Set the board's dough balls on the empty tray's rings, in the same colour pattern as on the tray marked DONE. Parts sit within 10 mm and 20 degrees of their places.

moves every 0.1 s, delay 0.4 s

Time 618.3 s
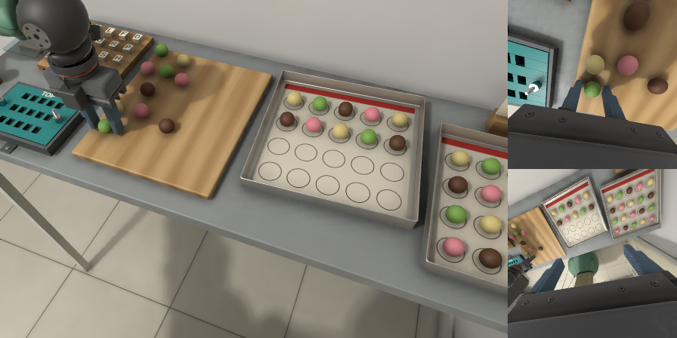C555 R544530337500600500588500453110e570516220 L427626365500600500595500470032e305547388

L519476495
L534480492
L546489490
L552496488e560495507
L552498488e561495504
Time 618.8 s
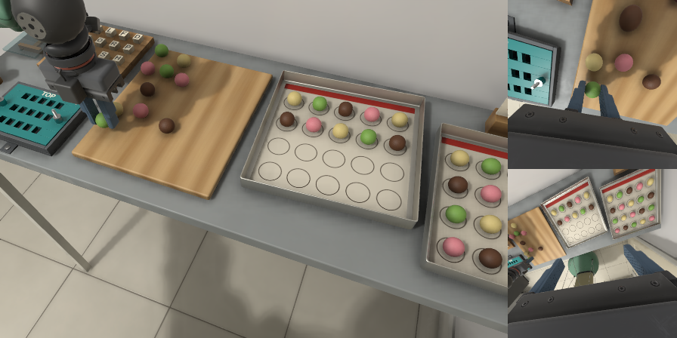C555 R544530337500600500588500453110e570516220 L428621365500600500595500470026e305545387

L552498487e560499502
L553498487e560503500
L551498488e557503497
L551498488e556504495
L553499488e559505492
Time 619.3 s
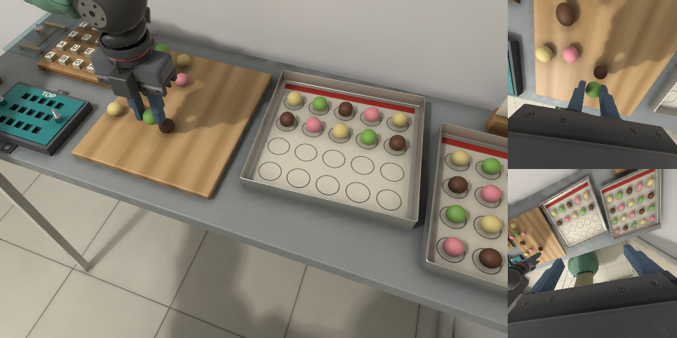C555 R544530337500600500588500453110e570516220 L453616360500600500595500470026e332539391

L553499488
L552499487
L551499488
L553498488e554507483
L552498488
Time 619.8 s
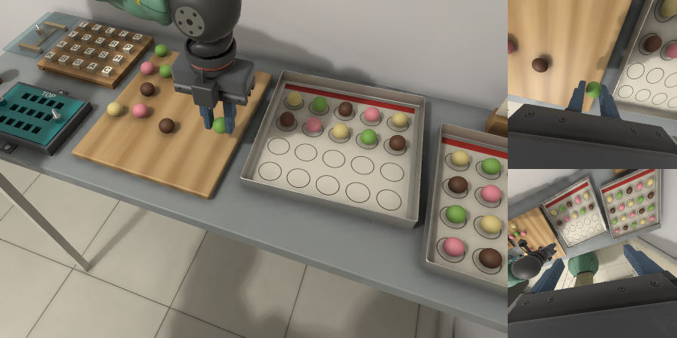C555 R544530337500600500588500453110e570516220 L483615354500600500595500470026e364538389

L552498488
L552499488
L552499488
L552499488
L547502490e548513470
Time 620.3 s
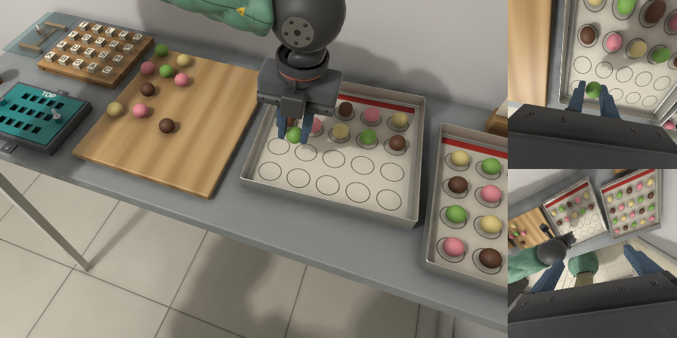C555 R544530337500600500588500453110e570515220 L513615348500600500595500470026e392540381

L541506491
L530508493
L520510495
L510507498
L503502500
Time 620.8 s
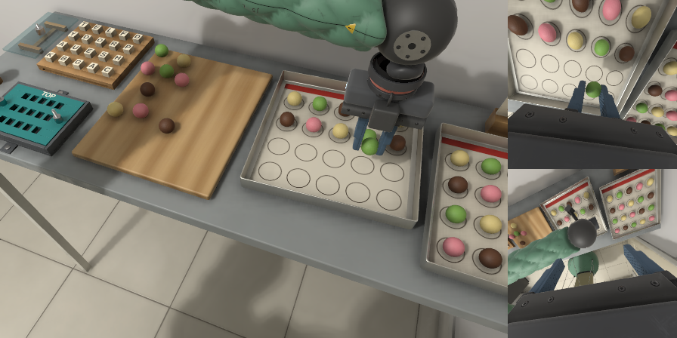C555 R544530337500600500588500453110e570515221 L542616342499600499595500470026e419545368

hold
hold
hold
L499511500
L499522500
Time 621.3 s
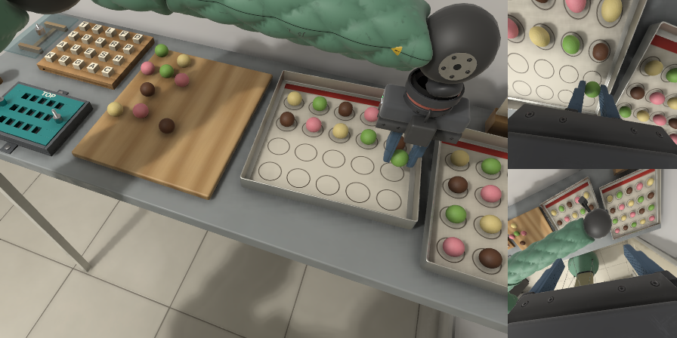C555 R544530337500600500588500453110e570515221 L553621341500600500595500470026e428549361

L499517500
L498507500500500500512
L498501499
hold
hold
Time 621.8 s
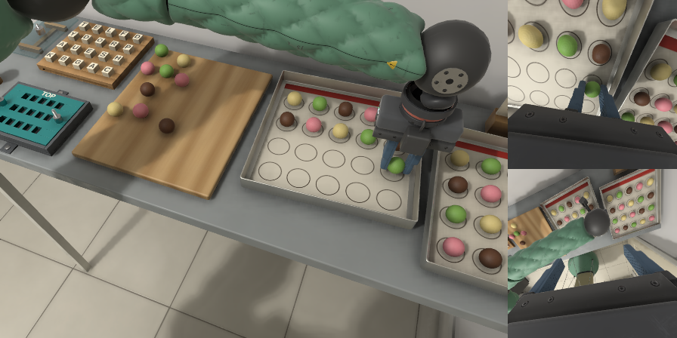C555 R544530337500600500588500453110e570515221 L553627341500600500595500470026e429552362

L499497500
L499490500
L497480500
L488473502
L477471505
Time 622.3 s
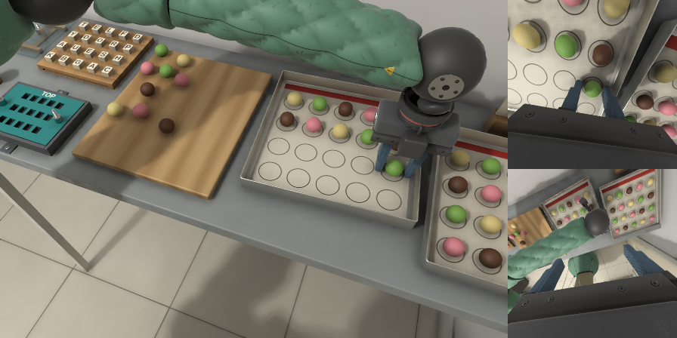C555 R544530337500600500588500453110e570515221 L553628341500600500595500470038e429553362

L463477510
L452488512e465491524
L448494514
L446497514
L445499514
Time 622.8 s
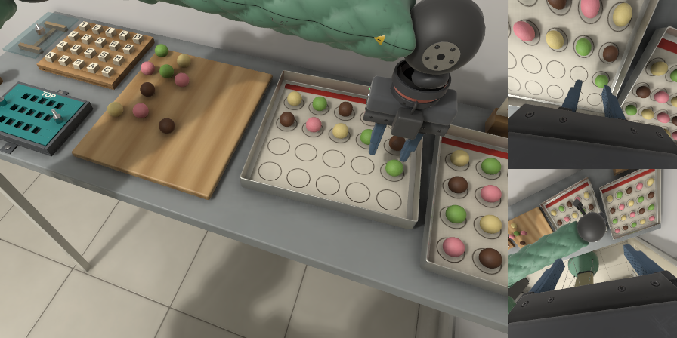C555 R544530337500600500588500453110e570515221 L546617342500600500595500470038e423547365

L445499514
L447499513e458500519
L447499514e457499517
L446499514e455501516
L445500513e453504515
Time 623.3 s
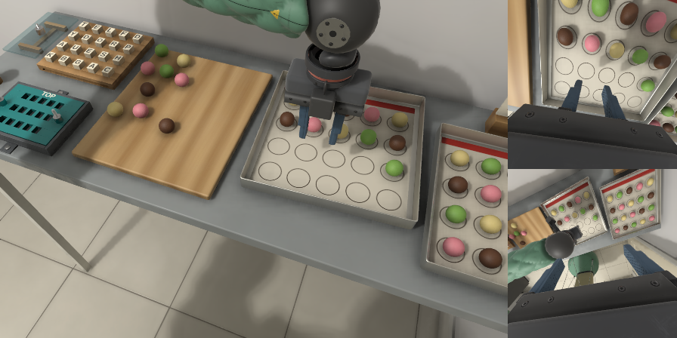C555 R544530337500600500588500453110e570515221 L517615349501600500595499470038e398541379

L446499514e454503512
L447498514
L447499514
L448500513
L454503511e459505504
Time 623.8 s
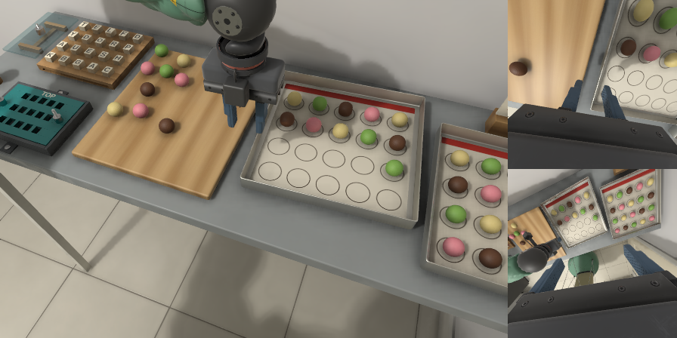C555 R544530337500600500588500453110e570515220 L488616356501600500595499470038e370539388

L461505510
L473506507
L481506504
L490503502
hold
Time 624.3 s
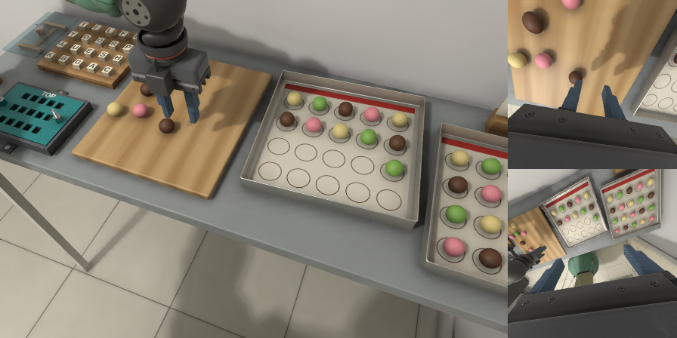C555 R544530337500600500588500453110e570516220 L461617363501600500595499470038e342540391

hold
L499509500
L498517500
L498517500
L499510500
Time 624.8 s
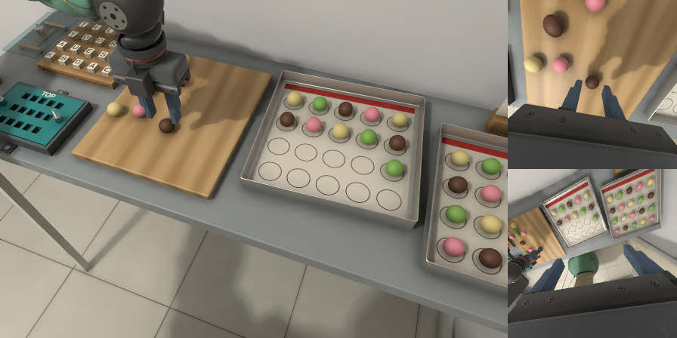C555 R544530337500600500588500453110e570516220 L454619364500600500595500470038e333542391

hold
hold
L499498499500500500488
L499499499
hold
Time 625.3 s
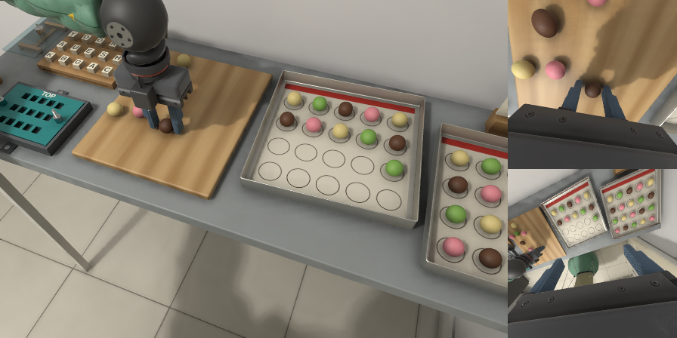C555 R544530337500600500588500453110e570516220 L454626365500600500595500470038e333546392

hold
L499497500
L499490500e503495499
L501482499
L512476496
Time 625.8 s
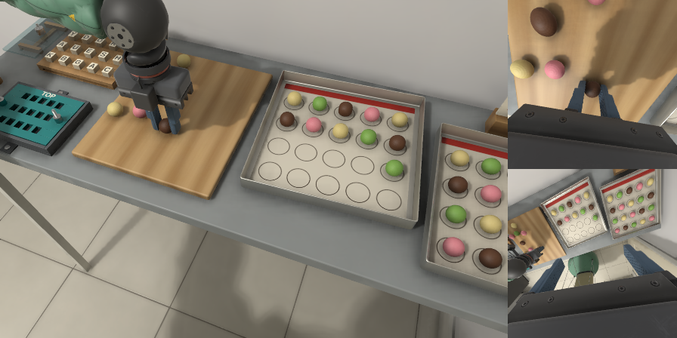C555 R544530337500600500588500453110e570516220 L454626364500600500595500470026e334546392

L525476493
L537485490
L546493487e551498497
L550497486e555500495
L550498486e555503493
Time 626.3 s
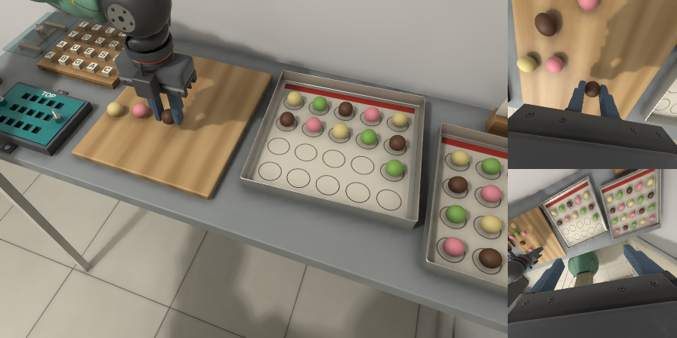C555 R544529337500600500588500453110e570516220 L459618364500600500595500470026e336542392

L551499486e556506491
L551498486e555508489
L551498486e553508487
L550498486e553507484
L549498486
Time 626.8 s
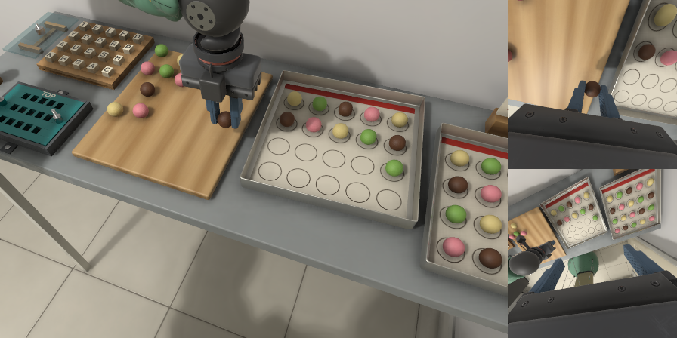C555 R544530337500600500588500453110e570516220 L485616357499600500595501470026e362539390

L550499486
L549500487
L548501488
L543504488
L534508490
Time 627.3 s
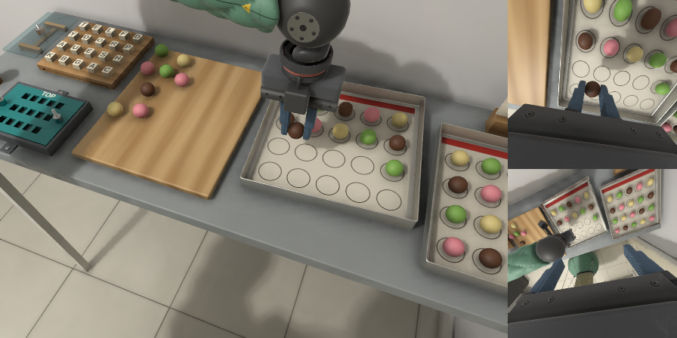C555 R544530337500600500588500453110e570515220 L514615350499600499595501470026e390540382

L523509494
L515508496e520510488
L506504498
hold
hold
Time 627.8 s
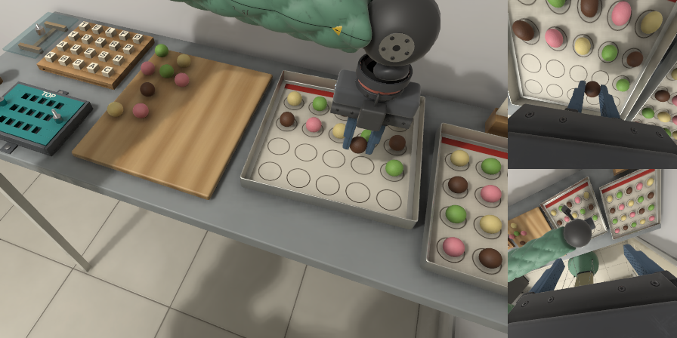C555 R544530337500600500588500453110e570515221 L538619345499600499595501470026e414546371

hold
L499511500
L499521500
L498517500
L498507500500500499512
L499501499
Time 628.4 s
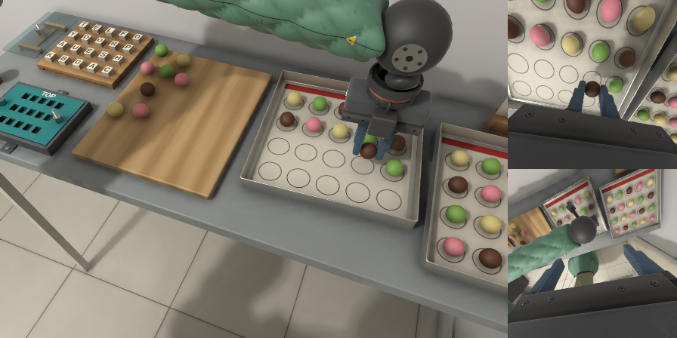C555 R544530337500600500588500453110e570515221 L541621344500600500595500470026e418547369

hold
hold
L498497500
L498489500
L497480501
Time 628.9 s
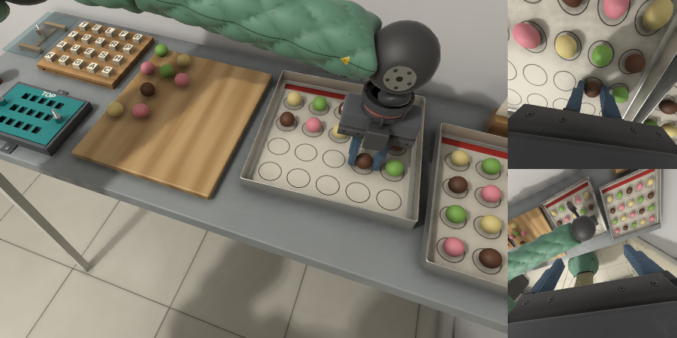C555 R544530337500600500588500453110e570515221 L541628345500600500595500470038e418551370

L488473503
L477470506
L462477512
L451489516
L446495517e458496522
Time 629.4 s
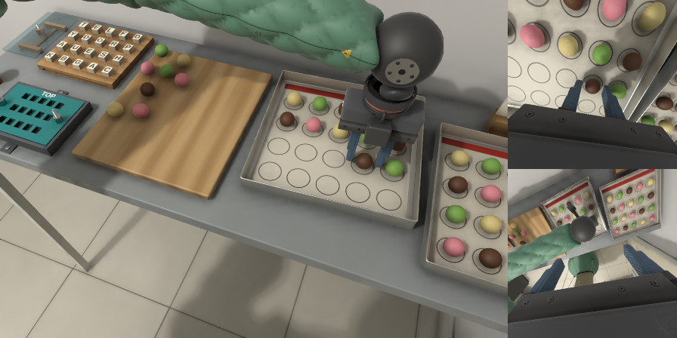C555 R544530337500600500588500453110e570515221 L541625345500600500595500470038e417549370

L445498517500500501500
L446499517
L446499517
L445499517e453501516
L445499517e452501514
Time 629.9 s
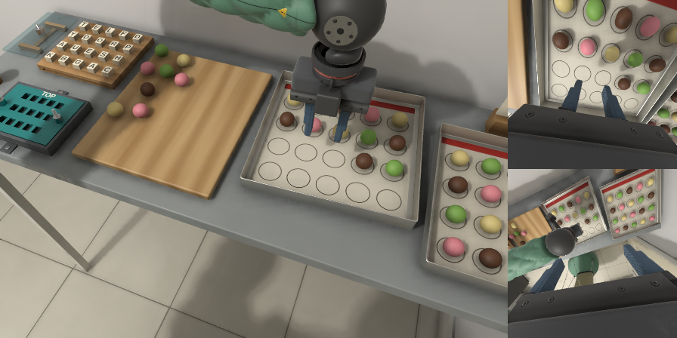C555 R544530337500600500588500453110e570515221 L523616350501600500595499470038e397542380

L446499516e452503512
L445499517e450504510
L447498517e452504507
L446498518e449506506
L446499517e449508504
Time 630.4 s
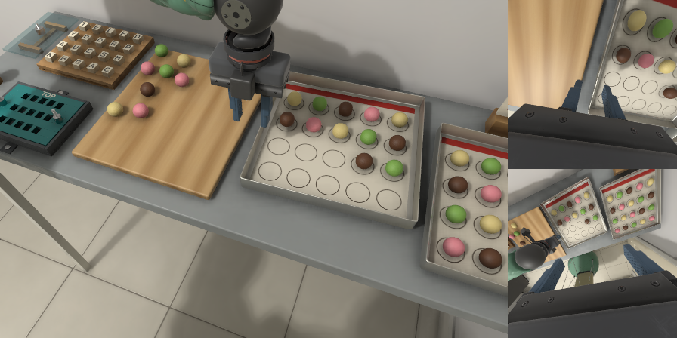C555 R544530337500600500588500453110e570515220 L490615360500600500595500470038e368539388

L447500516e451507501
L454503514e457509500
L462505512e465509499
L472506509
L481506506
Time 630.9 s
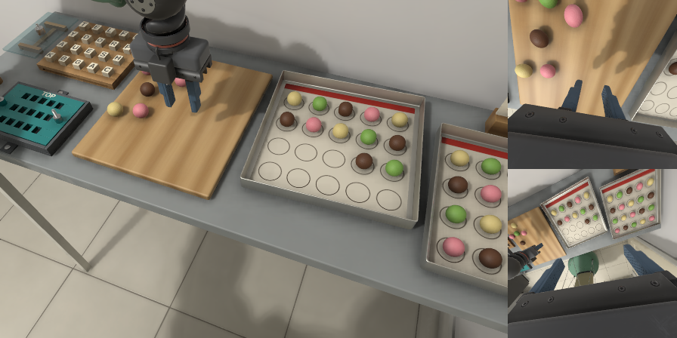C555 R544530337500600500588500453110e570515220 L460615369500600500595500470038e337540391

L490503502
L496500500
hold
hold
L499509500
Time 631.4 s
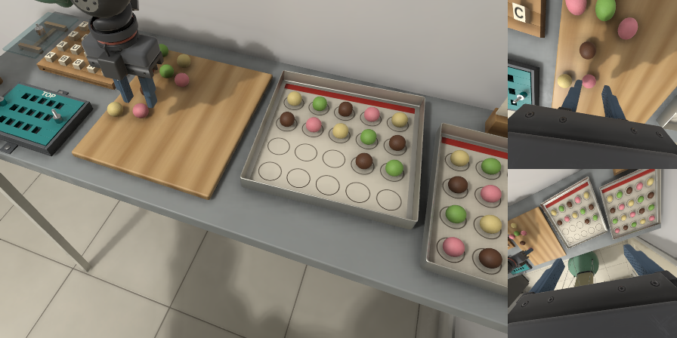C555 R544530337500600500588500453110e570516220 L442619374500600500595500470038e318543390

L498517500
L498516500
L499509500
L499504499
hold
hold
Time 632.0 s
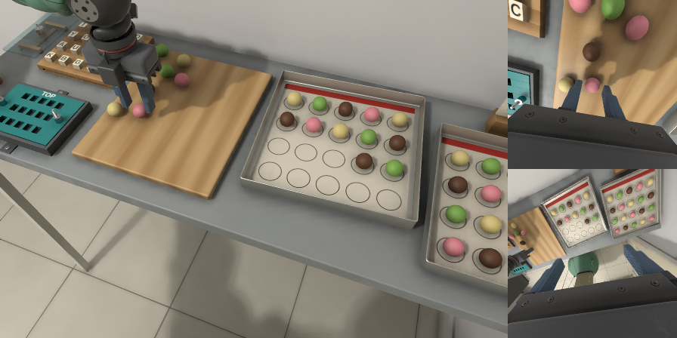C555 R544530337500600500588500453110e570516220 L441623374500600500595500470038e317546390

L499499500500500500488
hold
hold
hold
L499497499
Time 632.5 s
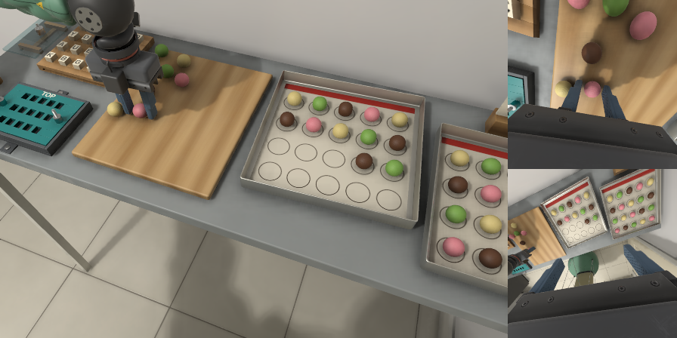C555 R544530337500600500588500453110e570516220 L441626374500600500595500470038e318547391

L499489499
L501481499e504492499
L512477496e515488500
L526477491e530489502
L539484486e544493503
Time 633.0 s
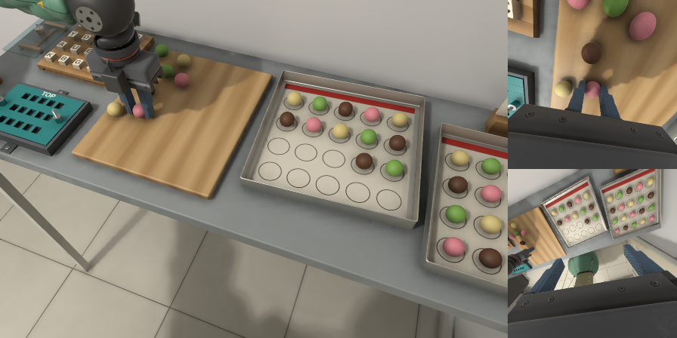C555 R544530337500600500588500453110e570516220 L441625374500600500595500470026e318547391

L548492484e554498503
L551497483e558500501
L551498482e558502499
L552499481e560503496
L552499482e558504494
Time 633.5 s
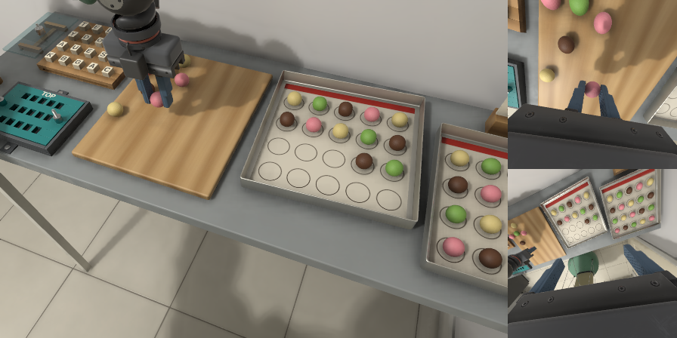C555 R544530337500600500588500453110e570516220 L455616370500600500595500470026e329541391

L551498483e555505492
L552498482e557506489
L550499483e555507487
L551499482e554509485
L550499483e552510483
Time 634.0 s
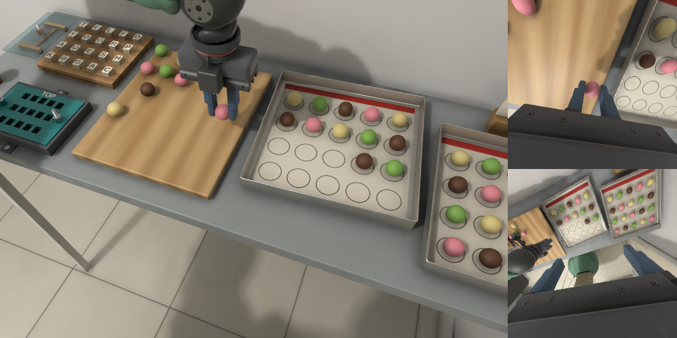C555 R544530337500600500588500453110e570516220 L484616362499600500595501470026e360539390

L549500483e551511481
L543504485e547512481
L535508488
L524510492
L514509495
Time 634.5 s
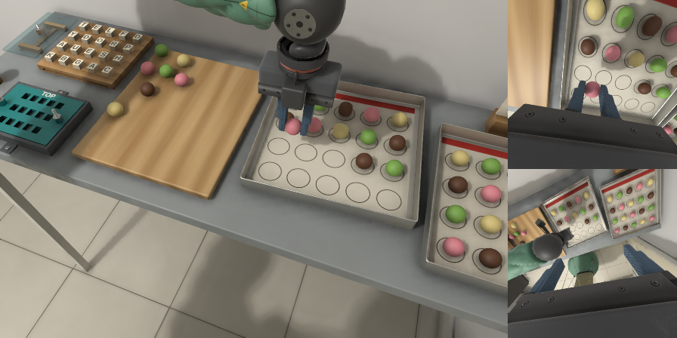C555 R544530337500600500588500453110e570515220 L511616354499600500595501470026e389541383

L506504498
hold
hold
hold
hold
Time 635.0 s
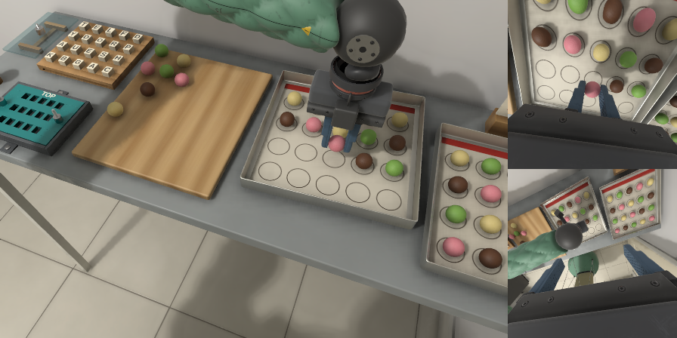C555 R544530337500600500588500453110e570515221 L529621348499600500595501470026e406545376

L499511500
L499522500
L499518500
L499507500500500499512
L498501499
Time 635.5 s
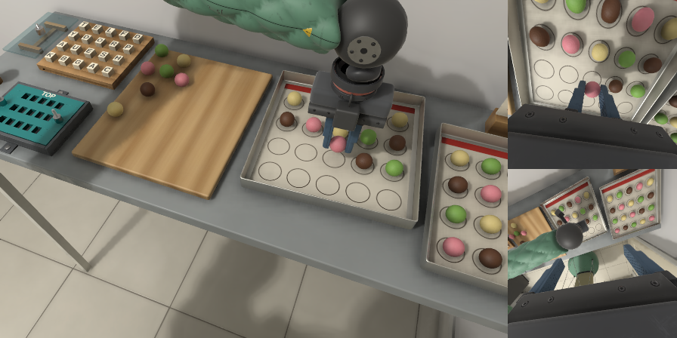C555 R544530337500600500588500453110e570515220 L529621348500600500595500470026e407545376

hold
hold
L499497500
L499490500
L498481501
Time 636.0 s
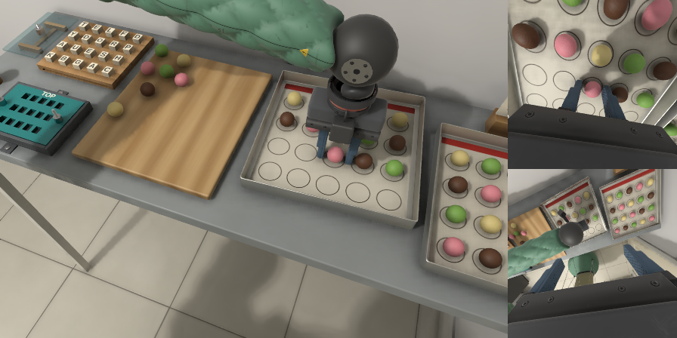C555 R544530337500600500588500453110e570515220 L529628348500600500595500470038e407550376

L492474506
L484471512
L474478521e478492510
L466487530e470495514
L462494534
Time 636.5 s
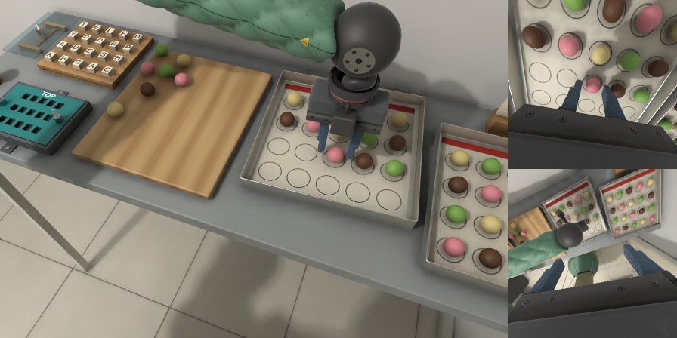C555 R544530337500600500588500453110e570515221 L529623349500600500595500470038e407548376

L461497536
L461498534
L461499533
L462498534e467505511
L462498533e468503509
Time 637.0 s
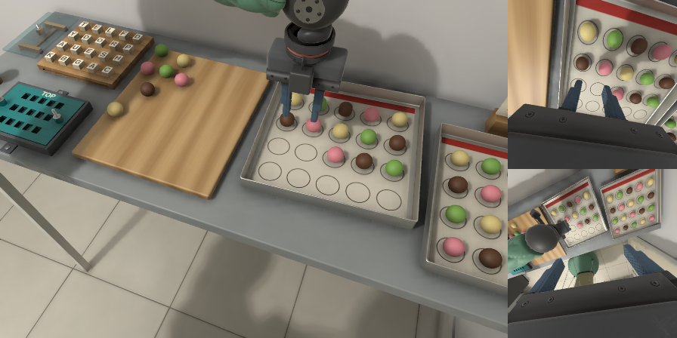C555 R544530337500600500588500453110e570515221 L512615363501600500595499470038e390542383

L462498534
L462499534
L462499534
L461499534e469506505
L462499533e470506504
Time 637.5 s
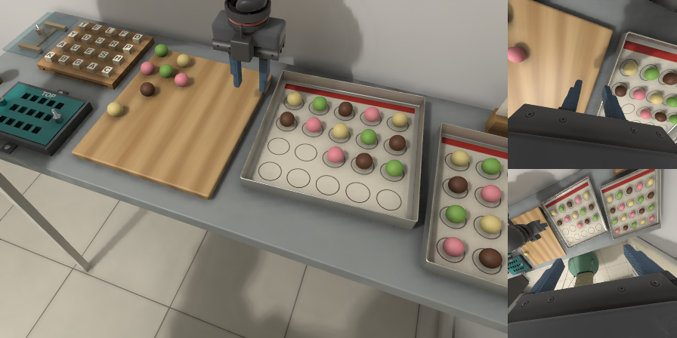C555 R544530337500600500588500453110e570515220 L491615382501600500595499470038e367542389

L463499532e472507503
L467502528e477507502
L472505524
L480506518
L486506512
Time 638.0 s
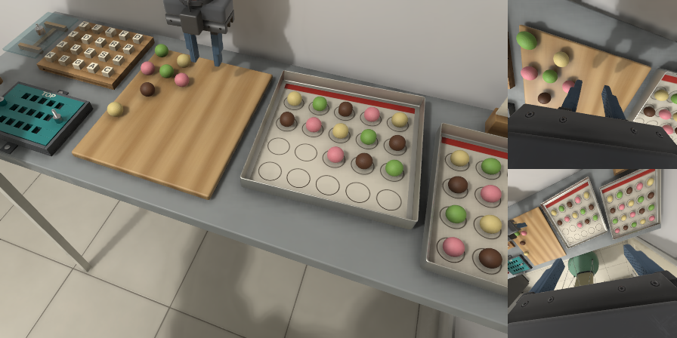C555 R544530337500600500588500453110e570515220 L469616400501600500595499470038e345544392

L493503505
hold
hold
L498508499
L498517499
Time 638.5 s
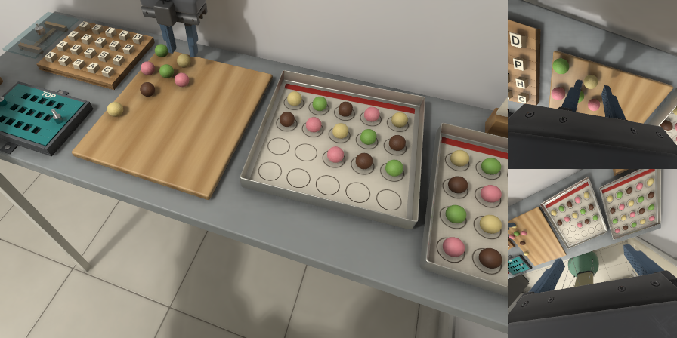C555 R544530337500600500588500453110e570516220 L458619411500600500595499470038e333547393

L498516500
L499509500
L499503499
L499500499
hold
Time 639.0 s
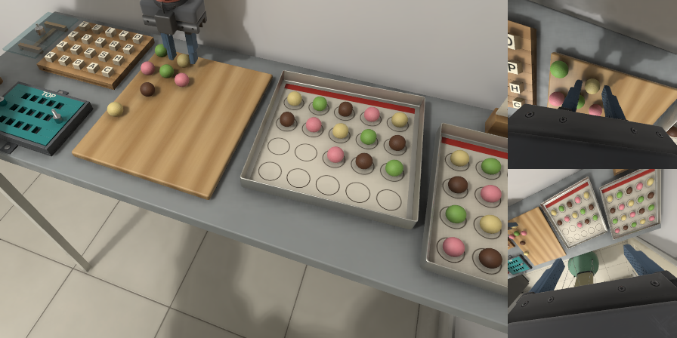C555 R544530337500600500588500453110e570516220 L457624411500600500595500470038e333549393

L499498500500500500488
hold
hold
hold
L499497499
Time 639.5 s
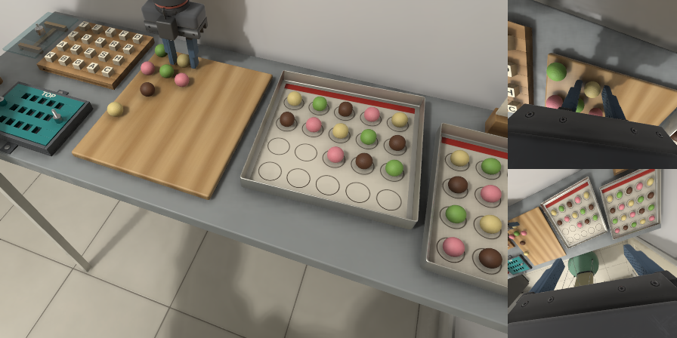C555 R544530337500600500588500453110e570516220 L457626411500600500595500470038e333551393

L499490499
L500483498
L507478491
L515477482e522491499
L525483473e530490498
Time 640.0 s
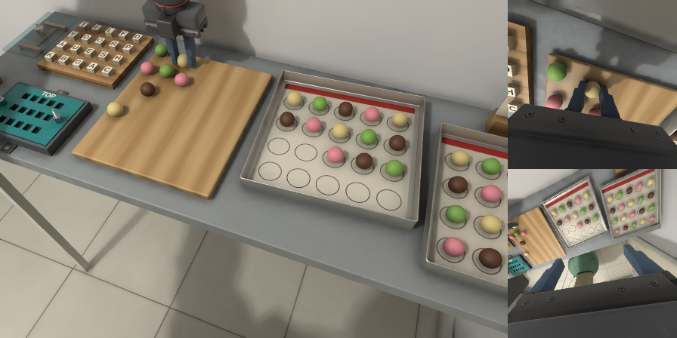C555 R544530337500600500588500453110e570516220 L458625411500600500595500470026e333550393

L531491467
L534497464
L534498464
L534498462
L534498462e544499494
